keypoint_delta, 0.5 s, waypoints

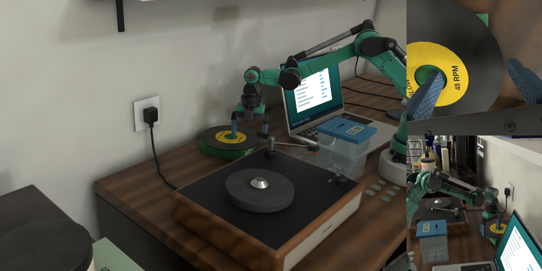R 138 460 1016, 1 100 0, 96 -1 -30, 76. Camera 508, 1 41 91, 100 -2 0

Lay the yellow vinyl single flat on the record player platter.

R500503500504499499496499501
